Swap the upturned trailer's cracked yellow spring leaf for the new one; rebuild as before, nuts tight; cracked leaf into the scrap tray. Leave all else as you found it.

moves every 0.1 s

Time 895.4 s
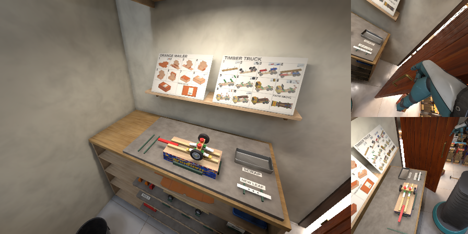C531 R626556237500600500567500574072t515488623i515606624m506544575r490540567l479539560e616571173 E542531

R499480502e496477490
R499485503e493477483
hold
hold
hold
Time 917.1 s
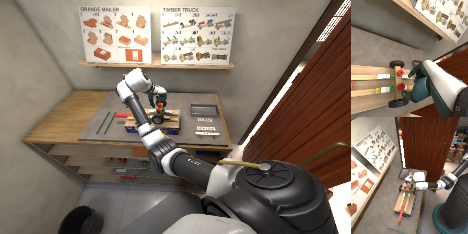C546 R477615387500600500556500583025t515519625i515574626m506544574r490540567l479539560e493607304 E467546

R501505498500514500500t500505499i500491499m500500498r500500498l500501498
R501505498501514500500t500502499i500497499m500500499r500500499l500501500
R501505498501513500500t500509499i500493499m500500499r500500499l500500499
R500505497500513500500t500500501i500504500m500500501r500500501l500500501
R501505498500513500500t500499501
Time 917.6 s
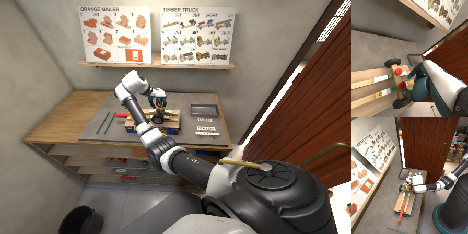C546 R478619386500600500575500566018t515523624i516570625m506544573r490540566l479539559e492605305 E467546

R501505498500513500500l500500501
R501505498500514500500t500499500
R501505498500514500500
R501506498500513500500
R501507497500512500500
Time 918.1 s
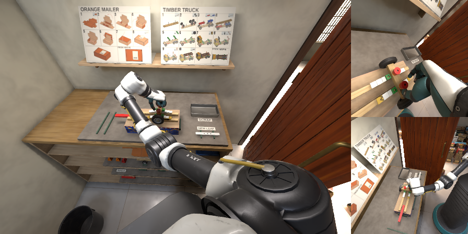C546 R478622386500600500587500549021t515522625i516573625m506544574r490540566l478539560e491602307 E467546

R501509497500510500500
R500510498500507500500t500506500i499496501
R500509499i500490501
R499505499t500506500i500490500
Rt500501500
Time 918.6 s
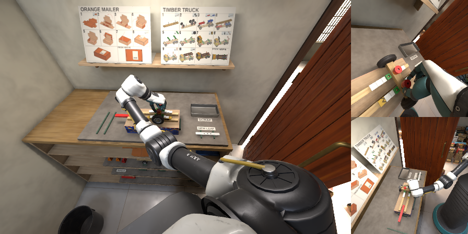C546 R478627386500600500592500540012t515526625i515564626m506544574r490540566l478539560e491601308 E467546

Rt500505499i500497499r500500499l500500499
Rt501511497i501492497m500500497r500500497l501500498
Rt501516495i502487495l501500497
Rm500500497r500500497
Rt501516496i502486496m500500497r500500497l501500497
Rm500500497r500500497
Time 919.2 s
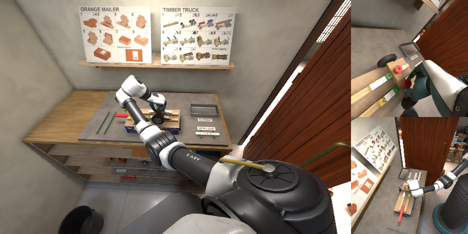C546 R478627386500600500592500540009t515528624i516562625m506544571r490540563l479539557e491601307 E467546

Rm500500497r500500497l500500498
Rm500500497r500500497l500500498
R500498498500496500500t501517495i502486495m500500497l500500498
R500498498500489500500
R500498498500483500500t501518495i503485495m500500497r500501498l500501498
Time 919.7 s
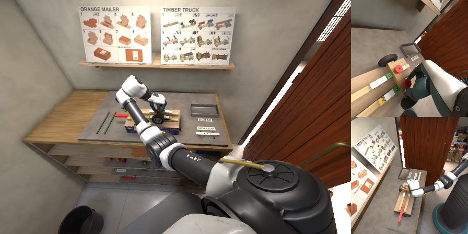C546 R478627386500600500589500545010t516528624i515562625m506544566r490539558l479540553e492603306 E467546

R500498498501480500500
R500498498501479500500
R500498499500480500500m500501499r499502499l500501499
R500499499500472500500
R499499499500457500500
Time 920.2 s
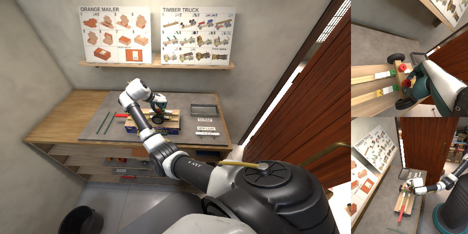C546 R478627386500600500571500571010t516529624i516562625m506545563r490541556l478541551e495610301 E467546

R499498499500444500500
R499498499500440500500
R500499499501439500500
R499499498501439500500
R499498498500439500500
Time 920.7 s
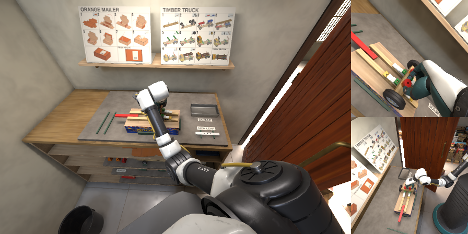C546 R478627386500600500474500597010t516529624i516563625m506545563r490542556l478541551e509620300 E467546

R499498498500440500500
R499498498500440500500
R499499497499440500500
R500499497499440500500t501509497i501491497
R500498497499438501500t500501500i500499500
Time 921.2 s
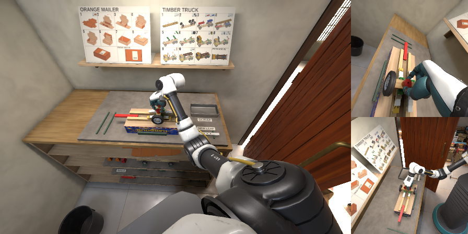C546 R477627386501600501404501528010t515529624i516563625m506545563r490542556l478541551e525613315 E467546

R500498498499459501500t500498500i500502500
R500498498499503501500t500496500i500503500
R500499498500541500500t500496500i500504500
R500498497500558500500
R500497498501560500500m500499505r500500503l500500503
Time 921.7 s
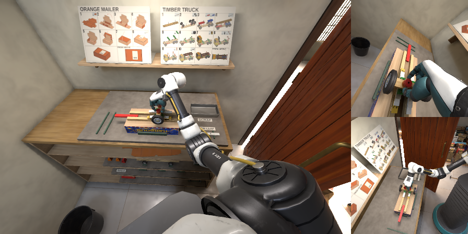C546 R477627385500600500407501537017t515524624i516568626m506545563r490542556l478541551e526615313 E467546

R500498500500560500500m500499506r500499504l500499503
R499499500500560500500i499501500m500500506r500498507l501498506
R499498500500561499500m500500506r500499505l500499503
R500499499500561499500m500500505r500500504l500500503
R501498499501561499500t500501500m500499503r500500502l500500502
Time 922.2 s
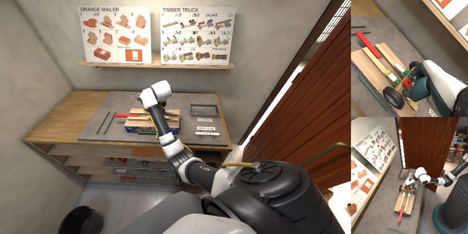C546 R478627386499600499484501599018t515524625i515569626m506544572r490540564l478540557e508620299 E467546

R501498498501561498500m500500502r500500502
R500497498500561498500l501500501
R499497499500561499500t500506500i500494500l501499502
R499497499500560499500
R500497498500546499500t500505500i500494500
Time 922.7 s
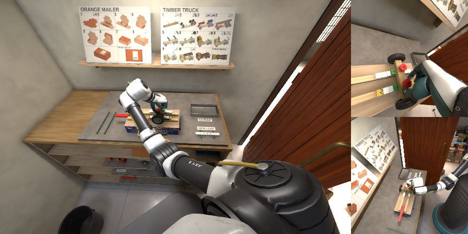C546 R478628386499600500577501564012t515528625i515565626m507544574r490540566l479539560e493608303 E467546

R500497498500506499500t500504499i500497499
R500498499500466500500t502510497i502491497m500500498r500500498l500501498
R500498498500445500500t503516495i503486495m500500497r500500497l501500497
R501497498501440500500i502486495m500500497r500500497l501500497
R500497499501439500500t500515495i502486495m500500497r500500497l501501497
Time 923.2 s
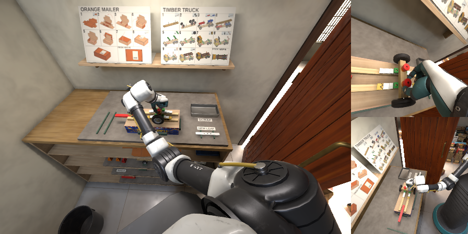C546 R478628386500600499543501590009t517530624i516563625m507544571r490540563l479539557e498614299 E467546

R499497500501438500500t499516495i502484495m500500497r500500497l501500497
R499497500501438500500m500500497r500500497l500500498
R499497499501439501500m500500497r500501497l500500498
R499497499500440501500t499517495m500500497r500501497l500500498
R499497498500441500500
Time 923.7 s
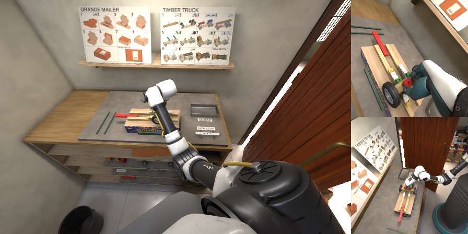C546 R478628386501600500444500583009t516530624i515563625m507544567r490541559l479540553e516620304 E467546

R499497498500440500500m500500497r500501498l500501498
R499497498499439501500
R499497498499439501500
R499497498499443501500m500501498r500501499l500501499
R499496498499462501500
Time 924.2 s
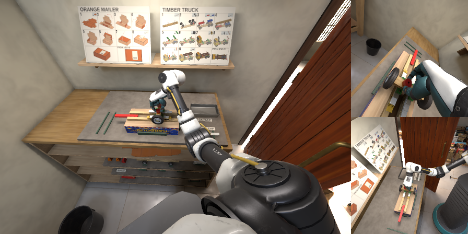C546 R477628386501600501400501497009t515530624i515563625m507544563r490542557l478541551e525608320 E467546

R499496498499483501500
hold
hold
R500497498
R500497498
hold
R500496498
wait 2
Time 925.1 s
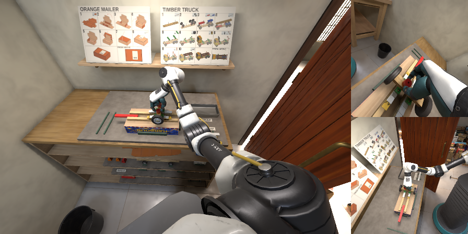C546 R477627385500600500402500482009t515530624i515564625m507545562r490542556l478541551e524605322 E467546

hold
Rt500508498i501491498
R500497498501504500500t500499500i500499500
R500497498501524500500t500498500i500502500
R500498499500545499500t500496500i500504500
R500498499500557500500
R500498499500560500500
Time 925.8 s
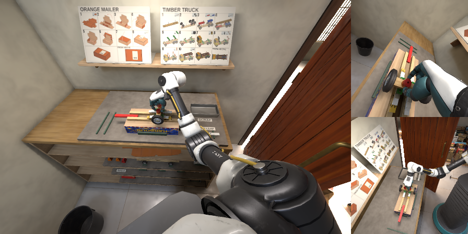C546 R477627386500600500405500531015t515526624i515568626m507545562r490542556l478541551e526614315 E467546

R500499499500561500500m500499503r500499502l500499501
R499499499500561500500t500499500i500501500m500499506r500497503l501498505
R499499499500561499500m499500507r500499506
R500499498500561499500m499500506r500499504
R500499498500560499500m500501504l500500502
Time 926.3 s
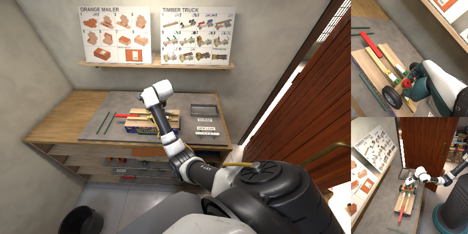C546 R478627386499600499479500598017t515525624i515569626m506544570r490540561l479539556e509620300 E467546

R500499498500561499500m500500502r500500502l500500502
R500499498500561498500m500500502r500500502
R500499498499561498500t500505500i500493500m500499503r500500504l500500503
R499499498499560499500
R499498498500553499500t500505500
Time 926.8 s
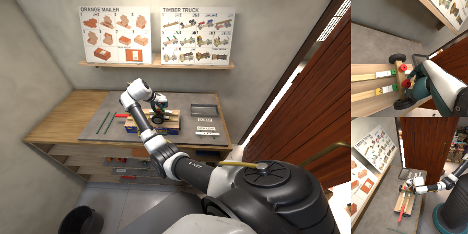C546 R478627386499600500573501569012t514527625i515565626m506543574r490540566l478539559e494609303 E467546

R500498498500517499500t501503499i500496498
R500498499500475499500t503509498i502491497m500500498r500500498l501500498
R500498498500448500500t503515496i502486495m500500497r500500497
R500498498500441500500t502516496m500500497l501500497
R500498499501439500500t500516495i502486495m500500497r500500497
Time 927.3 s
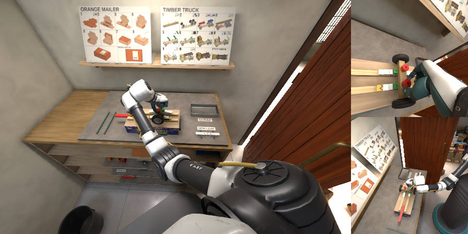C546 R478627386500600499546501589009t517529624i515562625m506544572r491540564l479539557e497614299 E467546

R500498499501439500500m500500497r500500497l501500498
R499498499501438500500m500500497l500500498
R499498499500438500500t498515496m500500497r500500497l500500498
R499497499500439500500
R500498498500440500500m500500497r499500497l500501498
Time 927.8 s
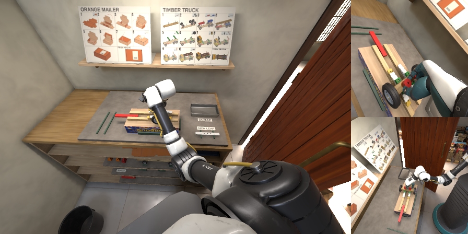C546 R478627386501600500456500590009t516529624i515563625m507544567r491540560l479539554e515620304 E467546

R500498498499440501500
R500498498499440501500t499512496i502487496m500500498r500501499
R500498498499439501500t500505499i501494499m500500501
R500497498499442501500t500499500i500501500r500500501l500499501
R500497498499476501500t500497500i500502500
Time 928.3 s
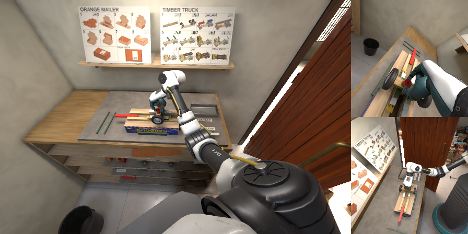C546 R477627386500600501400500501010t516529624i515564625m507544566r490540558l479540553e525609319 E467546

R500498498499520500500t500496500i500503500
R501499497500550500500
R500498497500560500500
R500497499500561500500
R499498500500559500500
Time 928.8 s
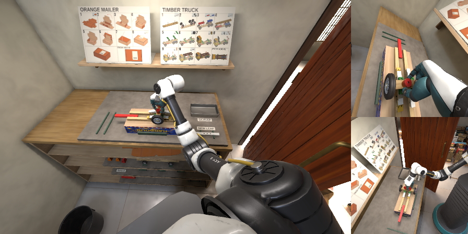C546 R477627386500600500416500555016t516525624i515568625m507544566r490540559l478539554e522618309 E467546

R499499500500559500500m500500502r500500502l501500501
R500499499500561499500t499499500i500501500m500500505r500500503l501499502
R500499499500562498500r500500504l501499503
R500498498500562498500m499500505r500501503l500500502
R500498498500561499500m499500502r500501504l500500502
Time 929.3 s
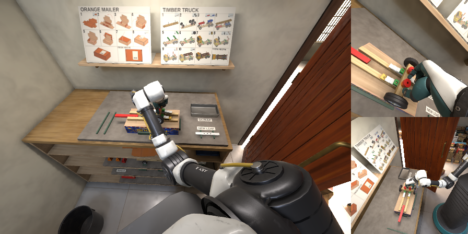C546 R478627386499600499513501599017t515524624i515569625m507543571r490540563l479538557e502618298 E467546

R500498498500561499500t500502500i500498500m500500503r500500503l500501503
R499498499500560499500t500505500i500495500
R499498499500559498500i500495500
R500498498500531499500t500501500i500495500
R500497499500488499500t500503499i500497499
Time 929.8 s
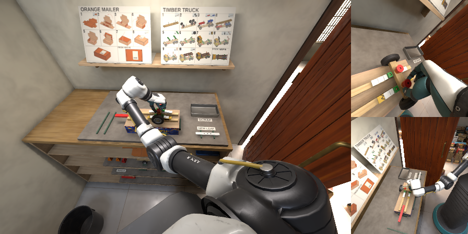C546 R478627386500600500586500551012t514527625i515565626m507543574r490540566l479539559e492604305 E467546

R500498499500455500500t501509497i501492497m500500497r500500498l500500498
R500498498500442500500t502515496i502489496r500500497
R501498498500439500500t501515496i502488496m500500497l501500497
R500497499501439500500t499514496m500500497r500500497
R500498499501439500500i502487496m500500497r500500497l501501498
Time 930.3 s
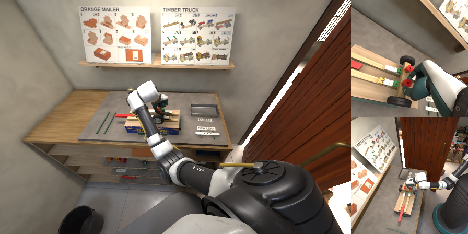C546 R478627386500600499514501599009t517529624i515563625m507544570r491540562l479539556e502617298 E467546

R499498499500439501500m500500497r500500497l500500498
R499497499500439501500m500500497r500500497l500500498
R499497499500440501500
R499497498500441501500t498514496m500500497r499501497l500501498
R499497498500440501500
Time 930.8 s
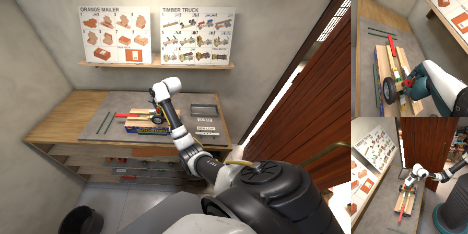C546 R477627386501600500424501564009t516529624i516563625m507544566r490540558l479540553e521618308 E467546

R499497498499438501500i502486496m500500497l500501498
R500497498499438501500
R500497498499449501500m500501498r500502499l500501499
R500497498500470501500
hold
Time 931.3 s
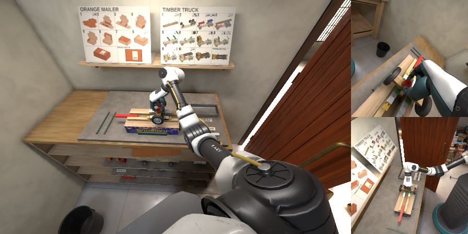C546 R477627385500600500401500486009t515529624i515563625m507544563r490542556l478542551e524605322 E467546

hold
hold
R500497499499501500500t499507498i501492498
R500498499500505500500t500501500i500499500
R500498499500524500500t500498500i500502500
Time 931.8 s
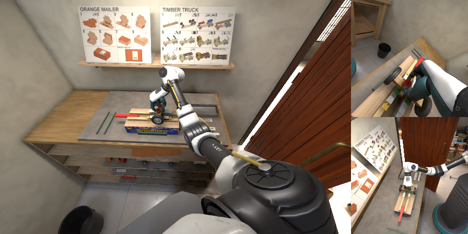C546 R477627385500600500402500482010t515529624i515564625m507545562r490542556l478542551e524605322 E467546

R500498499500545499500t500497500i500503500
R500498498500557500500
R499498498500560500500
R499498499500560500500
R499499499500561500500
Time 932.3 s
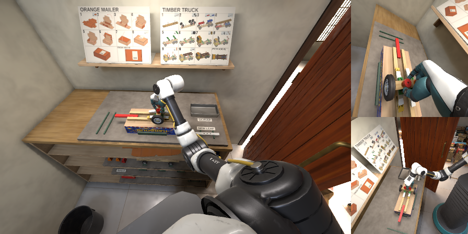C546 R477627386500600499419500559015t515526624i515567625m507545562r490542556l478542551e521618308 E467546

R500499499501561499500i500502500m500499505r500498503l500500502
R500499499500561499500t500499500m500498507r500498506l501498505
R500499498500561499500m499499509r500500505l500499503
R500499498500561498500m500500503r500500503l501498505
R499498498500561498500m500500502r500500502
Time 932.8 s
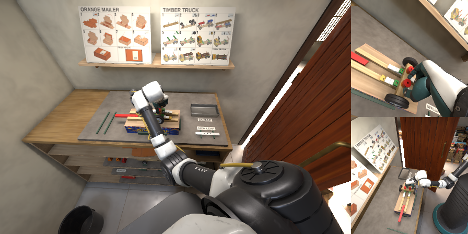C546 R478627386499600500520500598016t515525624i515569625m506543571r490541562l478540556e501617298 E467546

R499498498500561499500t500504501i500495500m500501504r500499504l501499504
R499498498500561499500l500500502
R500498498500553499500t500504500i500495500
R500497499500516499500t501502499i500498499
R500498499500474500500t502508498i501492498m500500498r500500499l500500499
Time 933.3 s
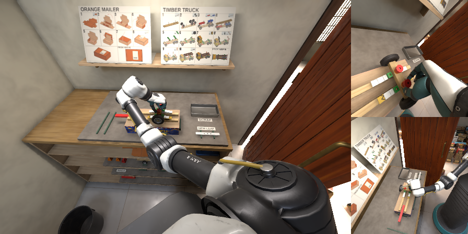C546 R478627386500600500585500552013t513527625i515565626m506544575r490540566l479539560e492604305 E467546

R500498498500447500500t503515496i502488496m500500497r500500497l501500497
R500498498500440500500t502517495i502486495m500500497
R500498499500439500500i502486496m500500497r500500497l501501497
R499497499501439500500m500500497r500500497
R499497499501439500500t498514496m500500497l500500498
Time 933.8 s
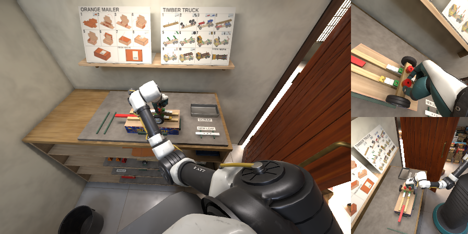C546 R478627386500600499506501600009t517530624i515563625m507544570r490540561l479540556e503618298 E467546

R499498499500439501500m500500497r500500497l500500498
R499497499500439501500
R499498498500440501500t498515496i502485495m500500497r500501497l500501498
R499498498500441501500
R499498498499440500500t498513496i502487496m500500498l500500498
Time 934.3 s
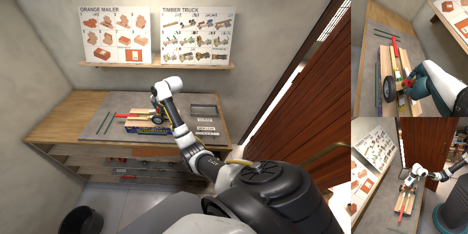C546 R477627386501600501418500557009t516529624i515563625m507544566r490541558l479541553e523618310 E467546

R500497498499439500500t500505499i501495499m500500501r500500501l500499500
R500497498499442501500t501499500i500501500r500499501l500500501
R500497498499476501500t501497500i500503500
R500498498499520501500t500496500i500503500
R500499498500550500500i500503500
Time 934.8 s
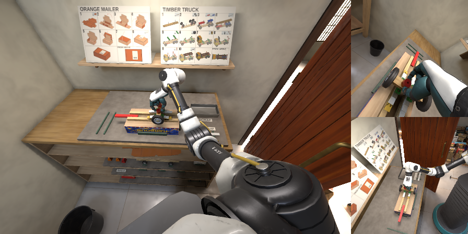C546 R478627385501600500400501507014t516526624i515566625m507544567r490540558l478540553e526610318 E467546

R500498498500559500500m500500502r500500502l500500502
R500497499500560500500t499499500m500499505r500500503l501499504
R499498499500559500500i500501500m500499505r500499503
R499499500501560500500m499500505r500500502l501499504
R500499499501561499500m499500502r500500502l500500502
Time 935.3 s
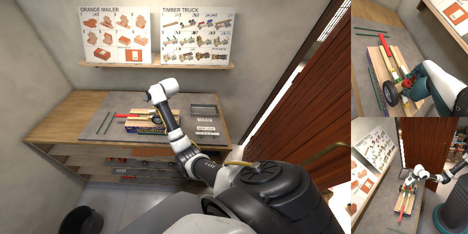C546 R477627386499600499444500583016t516524624i515569625m507543572r491539562l479539557e514620303 E467546

R500499499500562499500m500500502r500500502l500500502
R500498498500561499500r500500502
R500498498500561499500
R500498498500561498500t500502500i500498500r499501502
R499497499500561498500t500505500i500495500
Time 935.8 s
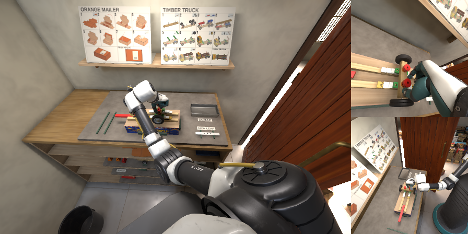C546 R478627386499600500552501586016t516525624i515569625m507543574r490540565l479539559e497613299 E467546

R499497499500559499500
R500497498500531499500t499504500i500495500
R501497499500489500500i500498499
R500498498500455500500t502509498i501492498m500500498r500500498l500500498
R500498498500442500500t503515496i502488496m500500497r500500497
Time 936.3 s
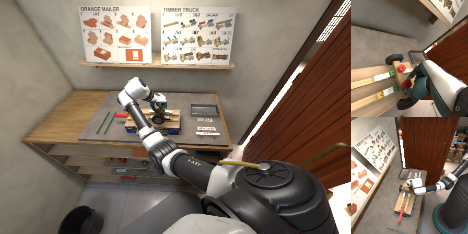C546 R478627386500600499569501572010t515528625i515564625m507543574r490540565l479539559e495609301 E467546

R500498498501439500500t501515495i502487496m500500497l501500497
R500498499501439500500t499516495i502485495m500500497r500500497
R499498499501439500500m500500497r500500497l501501498
R499498499500439500500t498514496m500500497l501500498
R499497499500439501500m500500497r500501497l500500498
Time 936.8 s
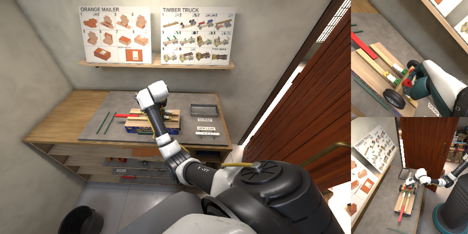C546 R478627386501600500484500599008t517530624i515563625m507543569r490540561l479540556e509620300 E467546

R499497499500440501500
R499498498500440501500m500500497r500501497l500500498
R499498498500439501500
R499497498499439501500m500500497r500501498l500501498
R500497498499438501500
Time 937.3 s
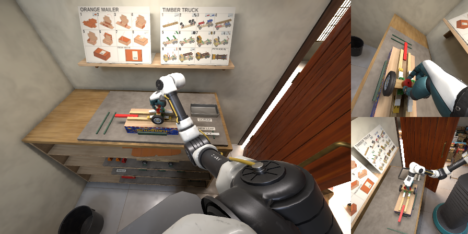C546 R477627386501600500404501528008t516530624i515563625m507543564r490541557l478540552e525613315 E467546

R499497498499449501500m500501499r500501499
R499497498500470501500
Rm500501499r500501499l500501499
hold
R500497498
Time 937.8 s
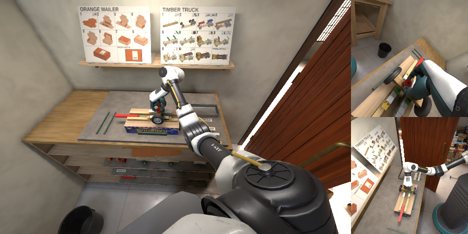C546 R477627385500600500402500481009t516530624i515563625m507545562r490542556l478542551e524605322 E467546

Rt499512497i502488497
R500497498500501500500t500505499i501495499
R500498498500504500500t500499500i500501500
R500498499500522500500t500497500i500503500
R500498499500543500500t500497500i500503500
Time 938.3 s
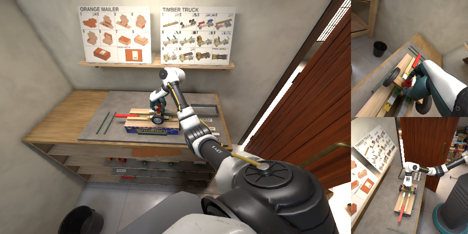C546 R478627385500600500400500500013t515527624i515566625m507545562r490542556l478542551e525607321 E467546

R500498499500556500500
R499498498500560500500
R499498499500560500500
R499499499500559500500t500499500i500501500m500499505r500500503l501498502
R500499499500559499500m500498507r500499504l501497503
